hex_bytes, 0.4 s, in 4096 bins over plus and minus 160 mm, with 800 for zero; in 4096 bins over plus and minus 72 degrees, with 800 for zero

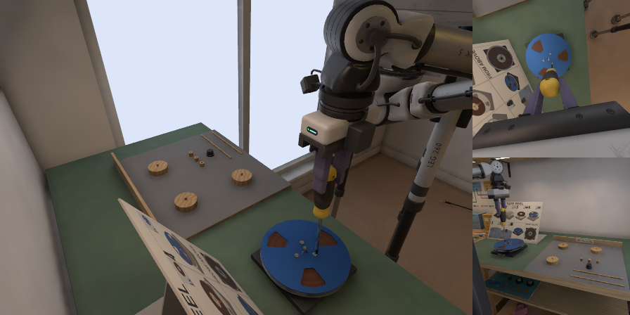R 145 280 359, 1 100 0, 84 -1 55, 31. Camera 520, -1 55 84, 100 1 0

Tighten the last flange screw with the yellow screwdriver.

7D38118048067FD24BCD5
